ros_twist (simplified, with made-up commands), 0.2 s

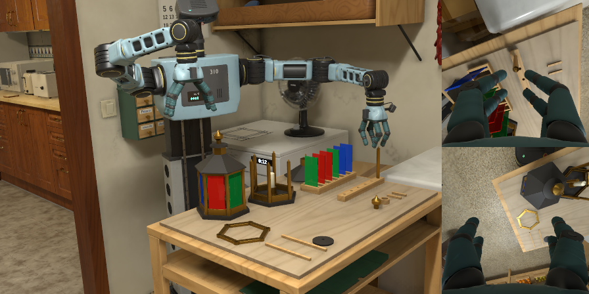R 524 -218 374, 0 0 -100, 0 100 0, 112, tips 19 -66 131, 19 66 131, -19 66 131, -19 -66 131. L 514 472 169, 0 0 -100, 100 0 0, 27, tips 19 22 131, 19 -21 131, -19 -22 131, -19 21 131. Base. Camera 1912 -742 616, -89 39 -24, 42 91 -6

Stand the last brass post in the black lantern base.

right_twist: {linear: {x: 0.000, y: 0.000, z: 0.000}, angular: {x: 0.00, y: 0.00, z: 0.00}}
right_gripper: {position: 0.112}
right_thumb: {thumb_x: 0.000, thumb_y: 0.000, thumb_z: 0.000}
right_index: {index_x: 0.000, index_y: 0.000, index_z: 0.000}
right_middle: {middle_x: 0.000, middle_y: 0.000, middle_z: 0.000}
right_ring: {ring_x: 0.000, ring_y: 0.000, ring_z: 0.000}
left_twist: {linear: {x: 0.004, y: 0.000, z: -0.072}, angular: {x: 0.02, y: -0.01, z: 0.00}}
left_gripper: {position: 0.017}
left_thumb: {thumb_x: 0.000, thumb_y: -0.030, thumb_z: 0.000}
left_index: {index_x: 0.000, index_y: 0.023, index_z: 0.000}
left_middle: {middle_x: 0.000, middle_y: 0.025, middle_z: 0.000}
left_ring: {ring_x: 0.000, ring_y: -0.026, ring_z: 0.000}
cmd_vel: {linear: {x: 0.000, y: 0.000}, angular: {z: 0.00}}
